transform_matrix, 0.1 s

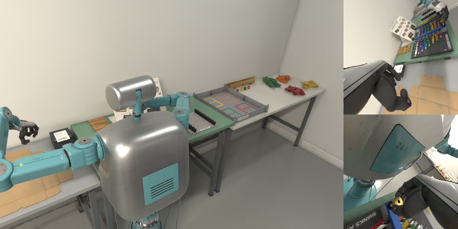R 286 -78 105, 0 0 -100, -51 86 0, 21, tips 15 28 124, 24 62 126, 6 64 126. L 401 419 228, 0 1 -100, -71 71 1, 16, tips 17 -25 106, 17 -69 108, 6 -43 74. Base. Camera -764 427 970, 70 -51 -50, -57 -82 5
right matrix: -0.862 -0.507 0.002 0.286 -0.507 0.862 -0.001 -0.078 -0.001 -0.002 -1.000 0.105; gripper: 0.021; thumb: 0.015 0.028 0.124; index: 0.024 0.062 0.126; middle: 0.006 0.064 0.126
left matrix: -0.707 -0.708 -0.002 0.401 -0.708 0.707 0.008 0.419 -0.005 0.007 -1.000 0.228; gripper: 0.016; thumb: 0.017 -0.025 0.106; index: 0.017 -0.069 0.108; middle: 0.006 -0.043 0.074
base: 0.000 0.000 0.000

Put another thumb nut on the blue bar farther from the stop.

right matrix: -0.862 -0.506 0.001 0.286 -0.506 0.862 -0.002 -0.078 0.000 -0.002 -1.000 0.101; gripper: 0.006; thumb: 0.016 0.036 0.122; index: 0.024 0.059 0.124; middle: 0.006 0.060 0.124
